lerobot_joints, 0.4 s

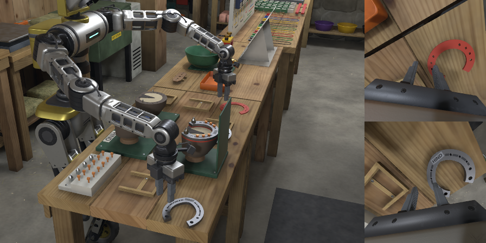R joints 73 42 -77 34 -98 80 -69, 552 -472 897, 0 0 -100, 86 -51 0, 38. L joints 91 32 -122 49 -68 67 61, 578 323 897, 0 0 -100, 74 -67 0, 38. Torso joints 467. Base. Camera 862 -1457 1653, -23 87 -44, 96 27 2
{"right_j1.pos": 73.2, "right_j2.pos": 42.1, "right_j3.pos": -77.3, "right_j4.pos": 33.6, "right_j5.pos": -97.8, "right_j6.pos": 80.4, "right_j7.pos": -68.9, "right_grip.pos": 35, "left_j1.pos": 90.6, "left_j2.pos": 31.5, "left_j3.pos": -122.3, "left_j4.pos": 49.2, "left_j5.pos": -67.5, "left_j6.pos": 66.8, "left_j7.pos": 60.9, "left_grip.pos": 34, "t1.pos": 466.8, "forward.pos": 0.0, "left.pos": 0.0, "turn_left.pos": 0.0}

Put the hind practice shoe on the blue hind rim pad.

{"right_j1.pos": 73.1, "right_j2.pos": 43.2, "right_j3.pos": -77.3, "right_j4.pos": 35.6, "right_j5.pos": -97.8, "right_j6.pos": 80.6, "right_j7.pos": -67.9, "right_grip.pos": 35, "left_j1.pos": 91.3, "left_j2.pos": 32.3, "left_j3.pos": -122.5, "left_j4.pos": 50.8, "left_j5.pos": -67.9, "left_j6.pos": 66.5, "left_j7.pos": 61.7, "left_grip.pos": 34, "t1.pos": 466.7, "forward.pos": 22.1, "left.pos": 0.0, "turn_left.pos": 0.0}
